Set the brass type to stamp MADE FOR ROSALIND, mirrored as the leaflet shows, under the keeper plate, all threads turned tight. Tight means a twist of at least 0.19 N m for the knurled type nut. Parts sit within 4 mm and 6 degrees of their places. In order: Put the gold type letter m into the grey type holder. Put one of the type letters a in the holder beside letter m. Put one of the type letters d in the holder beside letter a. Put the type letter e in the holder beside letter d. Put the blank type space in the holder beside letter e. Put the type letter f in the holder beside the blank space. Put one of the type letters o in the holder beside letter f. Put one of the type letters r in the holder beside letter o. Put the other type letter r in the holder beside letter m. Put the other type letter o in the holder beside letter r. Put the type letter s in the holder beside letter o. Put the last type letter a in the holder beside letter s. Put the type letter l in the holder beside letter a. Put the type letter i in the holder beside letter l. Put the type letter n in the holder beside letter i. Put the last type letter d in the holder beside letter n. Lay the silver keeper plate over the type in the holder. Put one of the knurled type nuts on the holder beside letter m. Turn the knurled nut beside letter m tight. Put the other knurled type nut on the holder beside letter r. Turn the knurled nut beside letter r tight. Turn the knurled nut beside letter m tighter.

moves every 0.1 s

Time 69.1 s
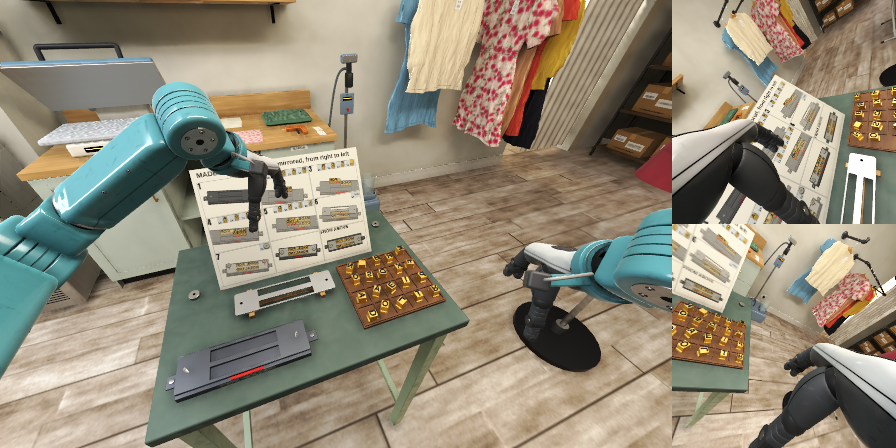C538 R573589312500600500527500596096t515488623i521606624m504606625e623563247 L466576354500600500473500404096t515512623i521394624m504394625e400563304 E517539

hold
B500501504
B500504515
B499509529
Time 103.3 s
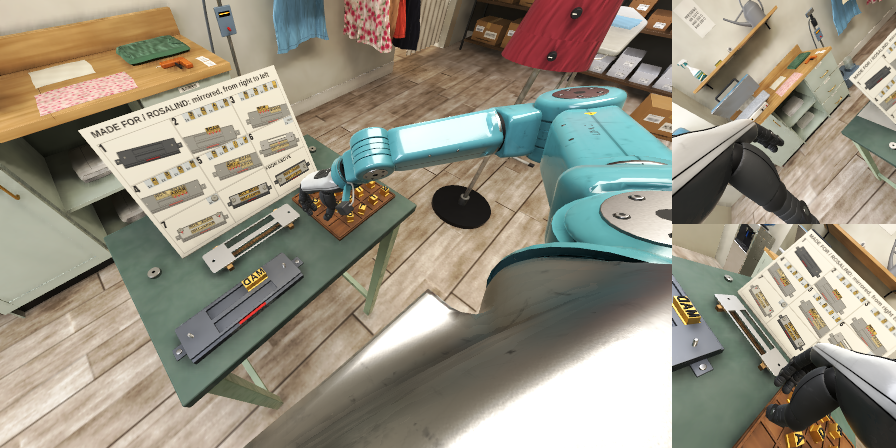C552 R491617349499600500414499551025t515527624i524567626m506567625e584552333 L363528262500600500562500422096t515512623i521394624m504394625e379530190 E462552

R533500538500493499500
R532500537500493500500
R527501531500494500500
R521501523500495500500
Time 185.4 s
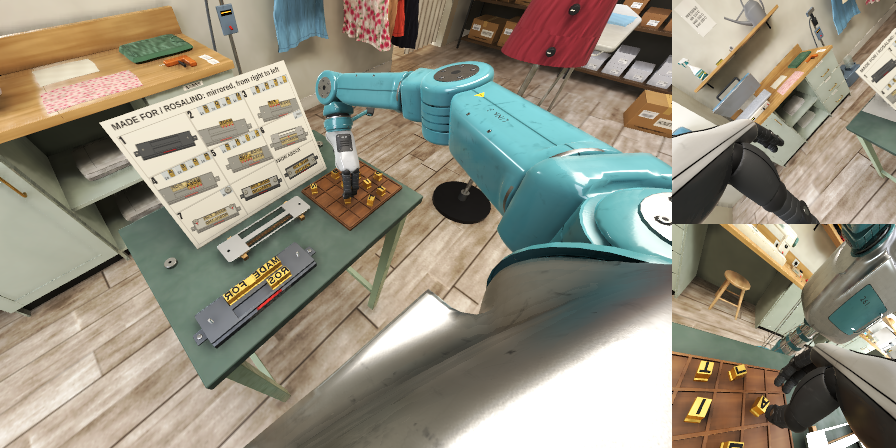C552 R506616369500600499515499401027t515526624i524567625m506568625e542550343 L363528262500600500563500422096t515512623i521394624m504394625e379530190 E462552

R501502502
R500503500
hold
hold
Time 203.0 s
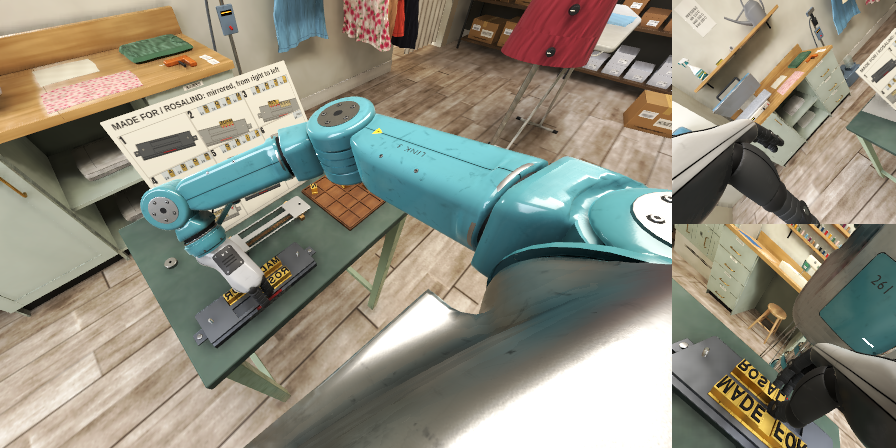C552 R461624301506600501573497431013t515532624i524559626m506560625e503556327 L363528262500600500563500422096t515512623i521394624m504394625e379530191 E462552

R500501501t502508498i499494498m500497499
Rt501503500i500498500m500499500
Rt500499500i500501500m500501500
R500500501t500499500i500501500m500501500
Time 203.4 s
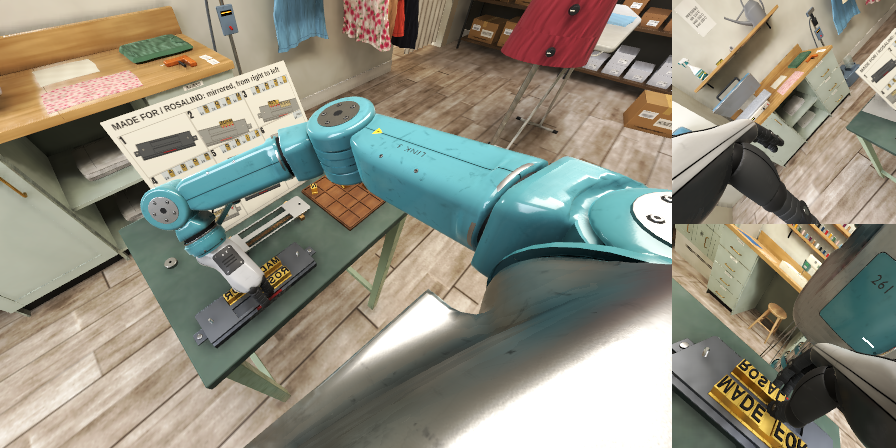C552 R461624301506600502573497431015t515531625i524560626m507561626e503556327 L363528262500600500563500422096t515512623i521394624m504394625e379530191 E462552

R500496501t500498500i500502500m500502500
R500491501t500500499i500499500m500499500
R501484502499502500500t500497500i499502500m500502500e504489505
R504481505499506500500t500496500i499506499m500505499e509487509
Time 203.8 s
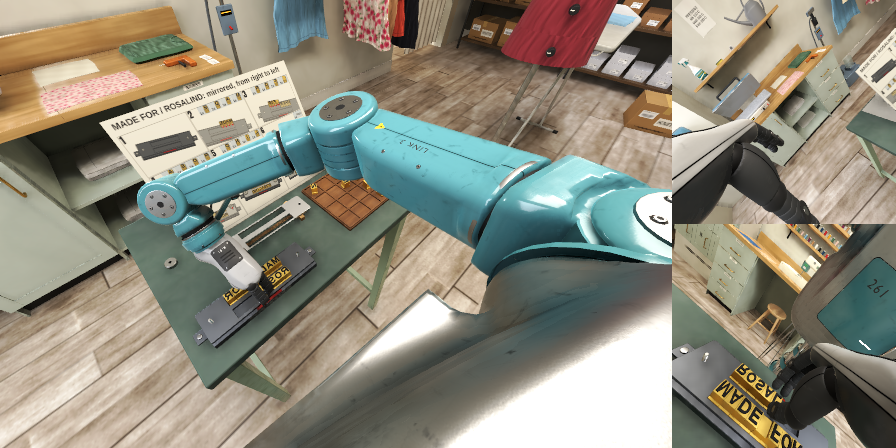C552 R462620302506600501572497431017t515530624i524562626m507562626e504553328 L363528262500600500563500422096t515512623i521394624m504394625e379530190 E462552

R510486513500516500500e523491516
R517493522500527501500m500503500e539496523
R522498531500536501500e552498525
R526500535500540501500e559499523
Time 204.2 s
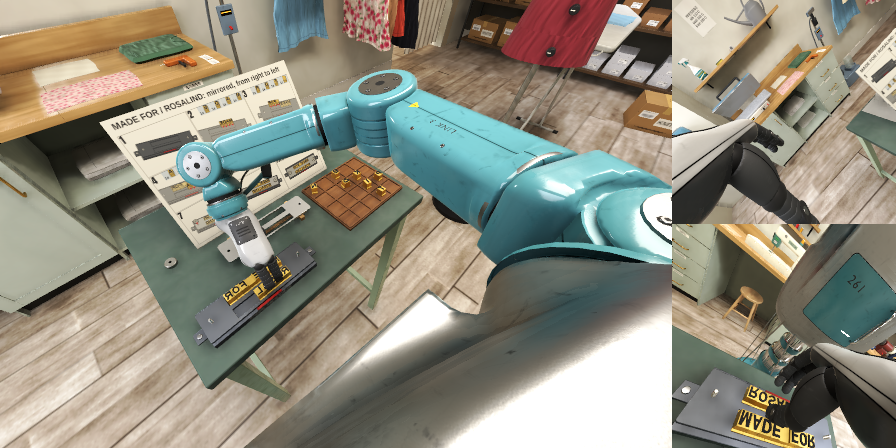C552 R468616310505600500542498409026t515526624i523568625m507567625e519550337 L363528262500600500562500422096t515512623i521394624m504394625e379529190 E462552

R527500535500541501500e562500517
R526500535500542501500e563499511
R526500536500542500500e560495506
R527501535500542500500e559496501
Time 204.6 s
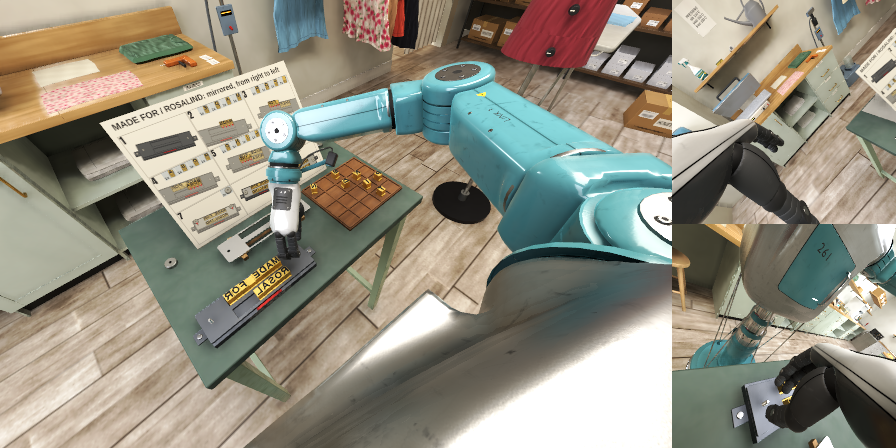C552 R479616326503600498480498402026t515526624i523568625m507567625e546549343 L363528262500600500563500422096t515512623i521394624m504394625e379530191 E462552

R527500535500542501500e559497495
R527500535500541501500e554495491
R527501536501541500500
R526501536501542500500
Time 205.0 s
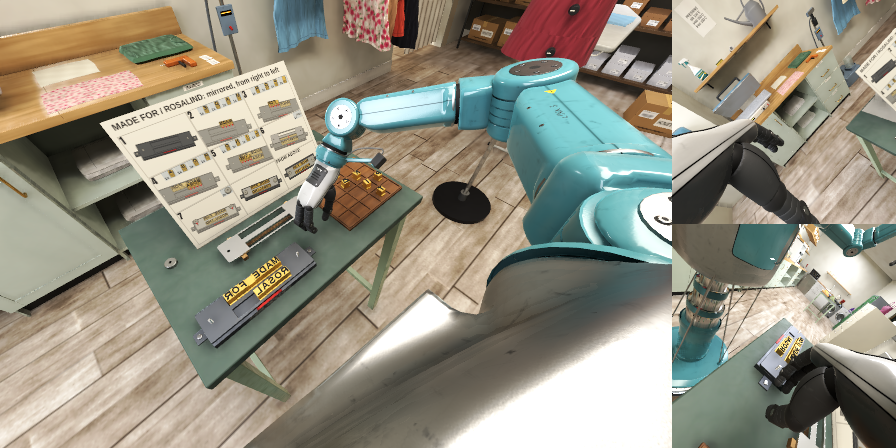C552 R490616342501600497426499433026t515526624i523568625m507567625e569548340 L363528262500600500563500422096t515512623i521394624m504394625e379530191 E462552

R526500535501542500500
R526500535501541500500
R526500535501541500500
R526501535501542500500
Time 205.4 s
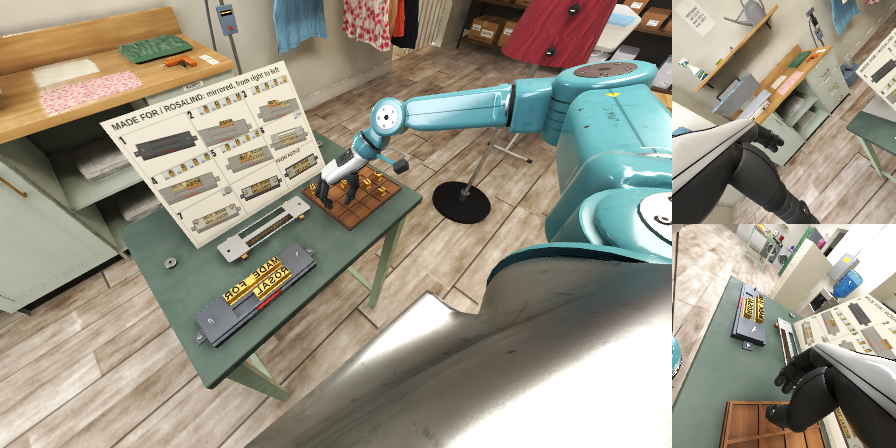C552 R502616358499600499401499489026t515526624i523568625m507567625e586546333 L363528262500600500562500422096t515512623i521394624m504394625e379530191 E462552

R526500534501542500500
R526500535500542499500
R526500535500542499500
R524500534501541499500
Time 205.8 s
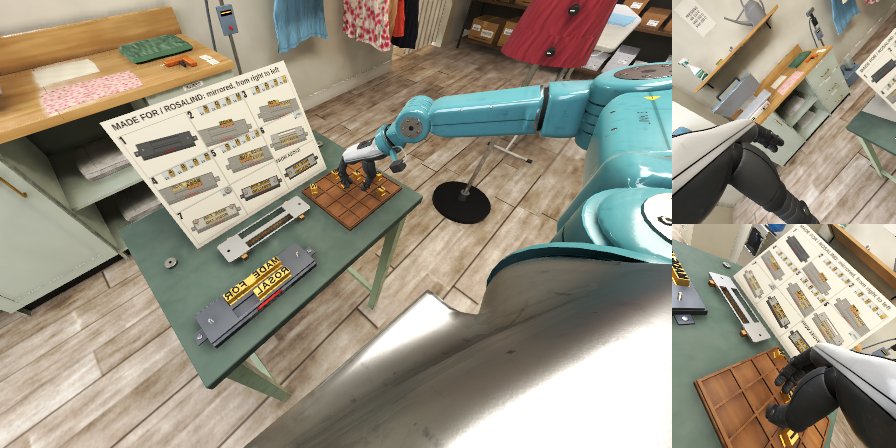C552 R513617373500600499413500550026t515526624i523568625m507567625e593544328 L363528262500600500563500422096t515512623i521394624m504394625e379530190 E462552

R521500530501536500500
R517500525501529500500e497497503
R511501515500518499500e496498503
R504500507500508499500e499500501
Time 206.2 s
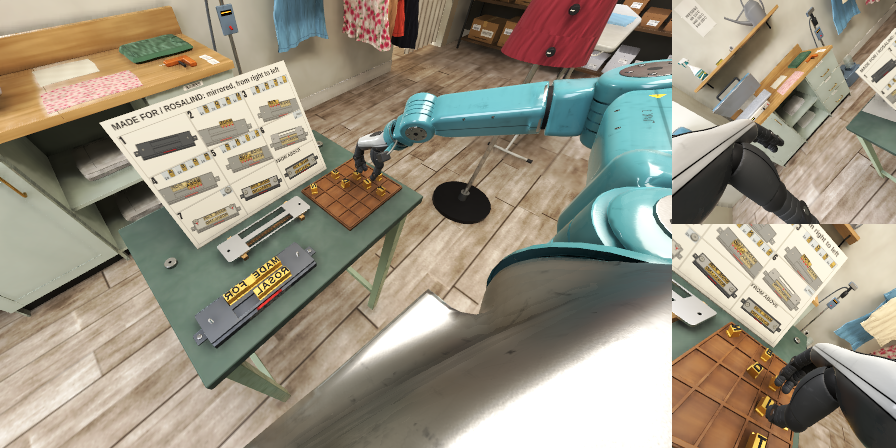C552 R520616383500600500442500581026t515526624i523568625m507567625e593544328 L363528262500600500563500422096t515512623i521394624m504394625e379530190 E462552

R502503501500503499500e500501500
R500503501e499500501
hold
R500501500
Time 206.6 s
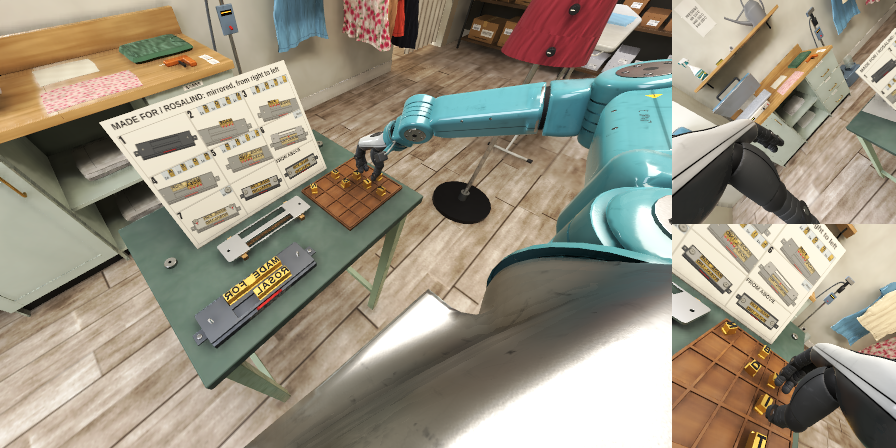C552 R520617384500600500444500583026t515526624i523568625m507567625e593544329 L363528262500600500563500422096t515512623i521394624m504394625e379529191 E462552

hold
hold
hold
R500503500
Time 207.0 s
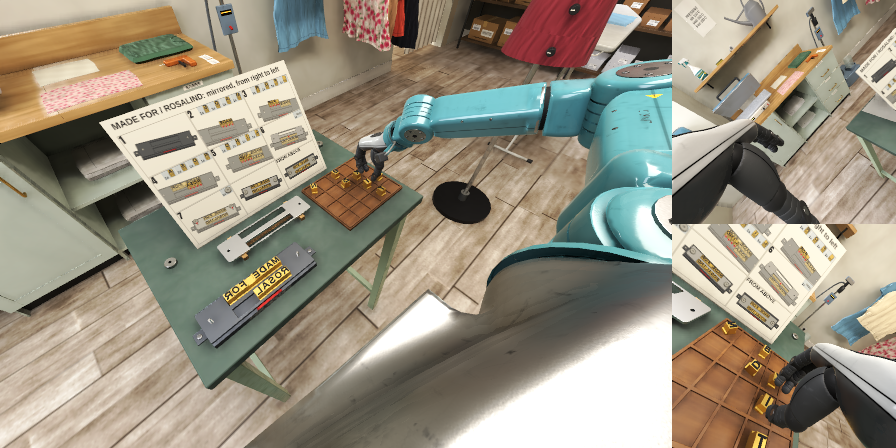C552 R520618384500600500444500583026t515526624i523568625m507567625e593544329 L363528262500600500563500422096t515512623i521394624m504394625e379529191 E462552

R500506500
R500511500
R500514499
R500513499
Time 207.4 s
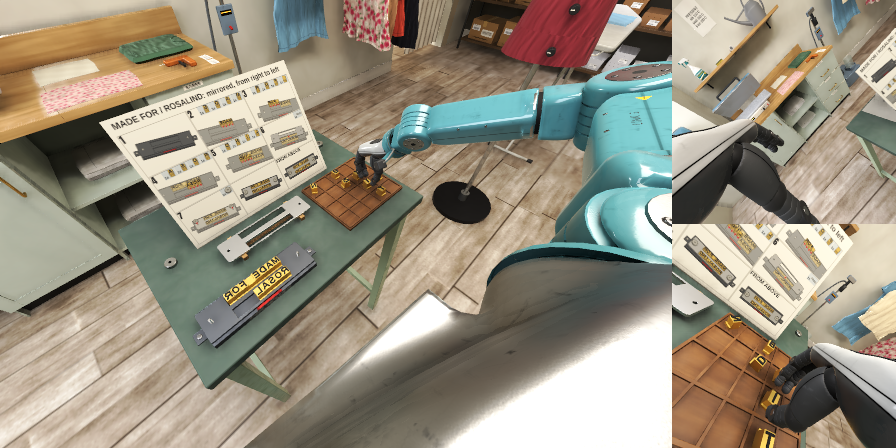C552 R521622383501600500444500583026t515526624i523568625m507567625e592545329 L363528262500600500563500422096t515512623i521394624m504394625e379529191 E462552

R500510500t500502500i500498500m500497500
R500507500t500505500i500496500m500495500
R500504500i500496500m500495500
Rt500504500i500496500m500495500
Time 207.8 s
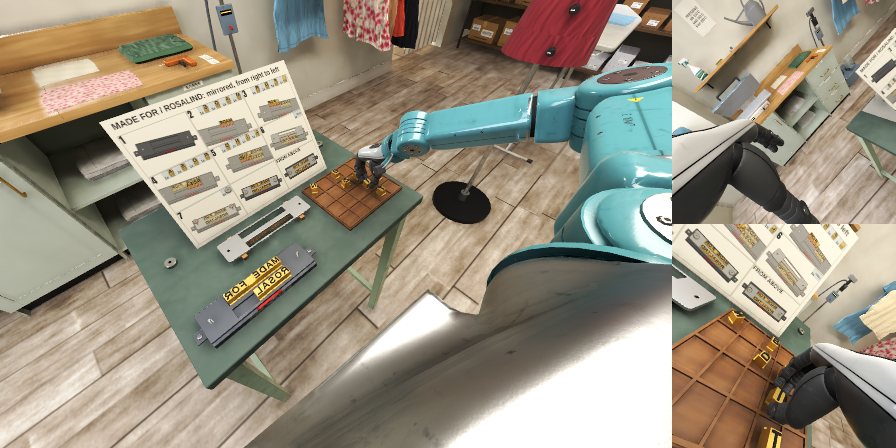C552 R520625383500600500444500583018t515530624i523564625m507562625e591545330 L363528262500600500563500422096t515512623i521394624m504394625e379529191 E462552

Rt500503500i500496500m500495500
Rt500499500i500496500m500500499
Ri500495500m500501499
Rt501504499i500499500m500497499
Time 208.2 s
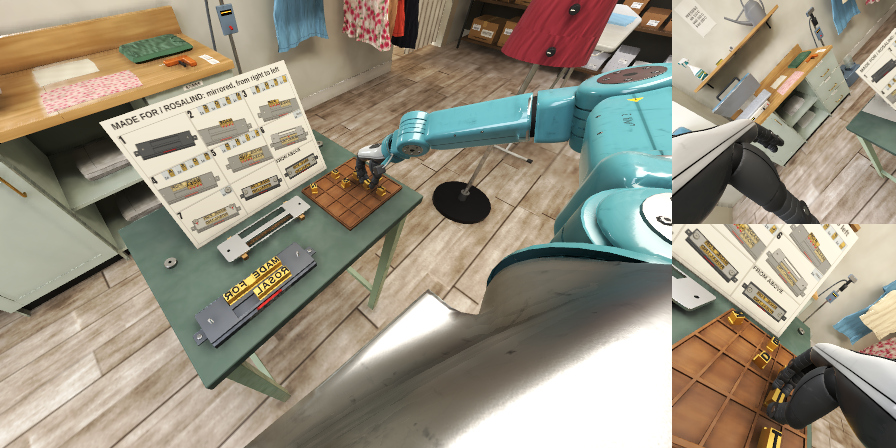C552 R520625383500600500444500583017t515529624i524560626m507561625e591545330 L363528262500600500563500422096t515512623i521394624m504394625e379529191 E462552

Rt501509498i500499499m500495499
Rt501513497i499497498m499493498
Rt501511497
hold
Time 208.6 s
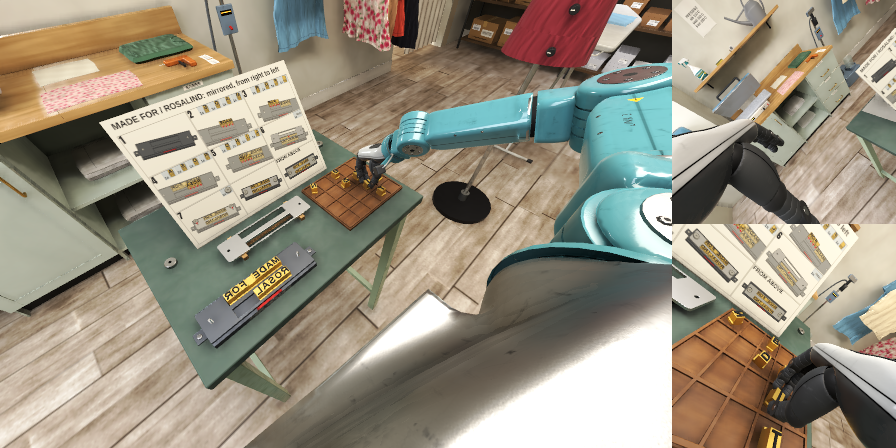C552 R521625383500600500444500583014t515532624i523561625m506560625e591545330 L363528262500600500563500422096t515512623i521394624m504394625e379529191 E462552

hold
R500496500
R500492500
R499483499
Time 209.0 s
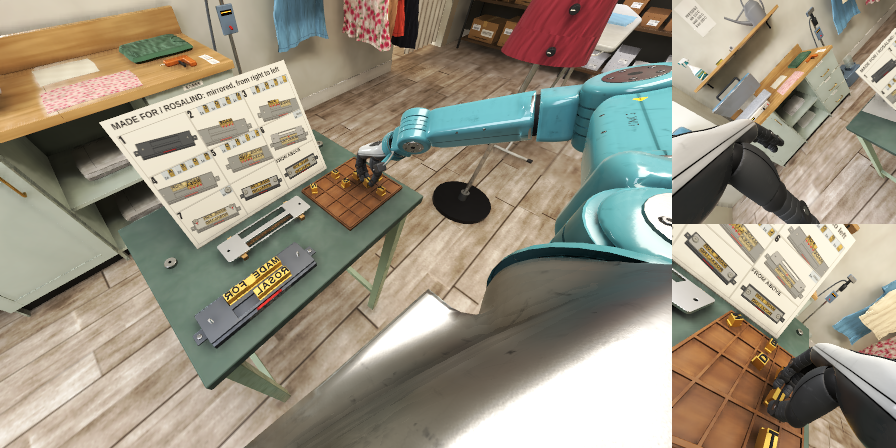C552 R521623383500600500444500583014t515532624i523561625m506560625e592545329 L363528262500600500563500422096t515512623i521394624m504394625e379529191 E462552

R498477497500497500500
R492481490500489500500
R486489482499479500500
R479495473499469499500
